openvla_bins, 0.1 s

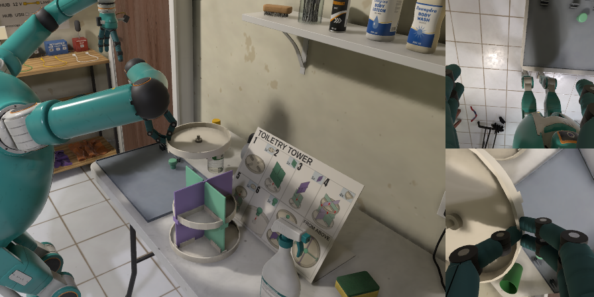R -182 -36 1280, 30 83 47, -95 29 9, 0, tips 0 -6 143, 12 6 144, -12 6 145. L -415 -358 1484, -3 88 48, 61 39 -69, 126, tips 0 75 145, 12 -74 147, -12 -74 147. Base. Camera 1571, 2 -88 -48

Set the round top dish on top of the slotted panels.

136 126 119 128 151 141 0 128 128 128 128 128 128 128 128 128 128 128 128 128 128 128 255 128 128 128 128 128 128 128 128 128 128 128 128
